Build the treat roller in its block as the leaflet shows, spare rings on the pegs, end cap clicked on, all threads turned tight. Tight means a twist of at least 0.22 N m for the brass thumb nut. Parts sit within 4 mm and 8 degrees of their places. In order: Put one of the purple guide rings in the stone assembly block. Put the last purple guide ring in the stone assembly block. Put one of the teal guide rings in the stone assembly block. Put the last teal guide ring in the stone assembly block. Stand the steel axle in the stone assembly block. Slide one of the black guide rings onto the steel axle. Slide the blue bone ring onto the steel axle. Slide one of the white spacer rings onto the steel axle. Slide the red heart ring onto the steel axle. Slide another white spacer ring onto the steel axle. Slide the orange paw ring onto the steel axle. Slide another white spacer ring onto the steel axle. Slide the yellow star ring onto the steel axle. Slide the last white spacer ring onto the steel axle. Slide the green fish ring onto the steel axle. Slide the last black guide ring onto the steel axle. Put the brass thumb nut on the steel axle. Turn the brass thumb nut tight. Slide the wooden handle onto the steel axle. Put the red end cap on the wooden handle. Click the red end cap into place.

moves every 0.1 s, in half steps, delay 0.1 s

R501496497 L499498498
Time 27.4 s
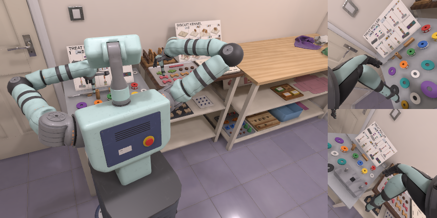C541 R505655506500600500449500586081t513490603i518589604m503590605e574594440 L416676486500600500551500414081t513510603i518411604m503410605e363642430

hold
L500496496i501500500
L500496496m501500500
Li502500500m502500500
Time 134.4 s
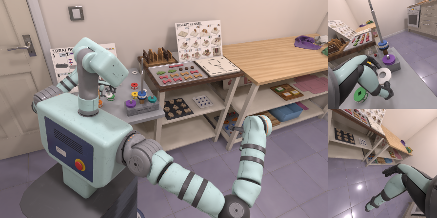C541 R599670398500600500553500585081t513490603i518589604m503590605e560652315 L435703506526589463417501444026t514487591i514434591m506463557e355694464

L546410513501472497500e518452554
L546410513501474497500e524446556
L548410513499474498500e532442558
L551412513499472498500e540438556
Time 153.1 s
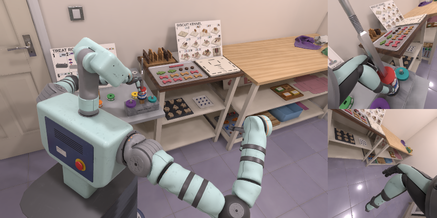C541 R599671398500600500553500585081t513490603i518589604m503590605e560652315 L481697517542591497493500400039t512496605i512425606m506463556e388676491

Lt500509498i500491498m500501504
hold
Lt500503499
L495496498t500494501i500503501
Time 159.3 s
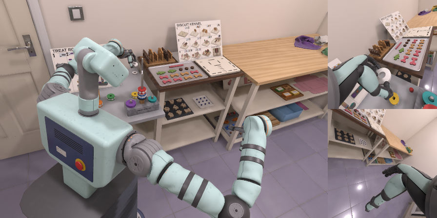C541 R599670398500600500553500585081t513490603i518589604m503590605e560652315 L469669541545589495486502401025t513486590i513434591m506463558e381661495

L509408433499518498500
L514414431499518498500
L517420431497518499500
L514436442498514501500t501498500m500500499
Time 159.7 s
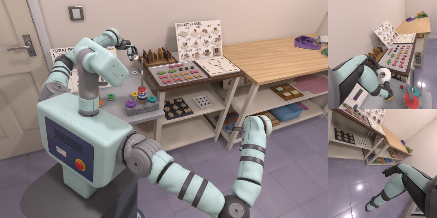C541 R599670398500600500553500585081t513490603i518589604m503590605e560652315 L472650527544589489473502404025t513486590i513434591m506463558e381650496

L509452458500510500500
L505474479
L499490494
hold
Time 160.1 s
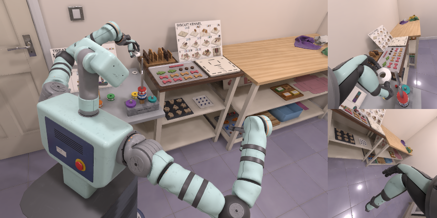C541 R599671398500600500553500585081t513490603i518589604m503590605e560652315 L474642519543589487467502406026t514487591i513434591m506463557e384644497

hold
L511498494497500499500
L524498489496500497500
L531498485
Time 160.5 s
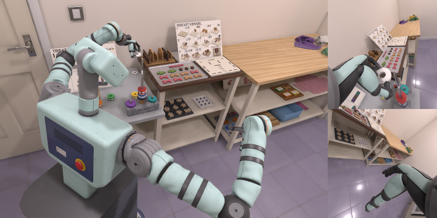C541 R599670398500600500553500585081t513490603i518589604m503590605e560652315 L476642519543589485467500406026t514487591i513434591m506463557e385644497

L531500485496500497500
L522500490
L512498493
L503506496
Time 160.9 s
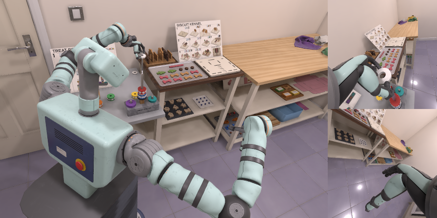C541 R599671398500600500553500585081t513490603i518589604m503590605e560652315 L482643517544588484467499406026t514487591i513434591m506463557e390643498

L499516498
L497524499
L497530499
L496544500499500498500
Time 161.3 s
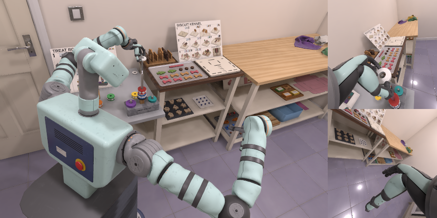C541 R599671398500600500553500585081t513490603i518589604m503590605e560652315 L483647516545588484467499406026t514487591i513434591m506463557e390646498

L496558497e491548496
L497566499
L497566499
L497554499
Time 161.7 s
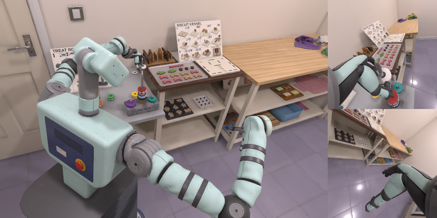C541 R599671398500600500553500585081t513490603i518589604m503590605e560652315 L483661516545588483467499406026t514487591i513434591m506463557e388654497

L497540499
L497532499
L497528499
L497534499
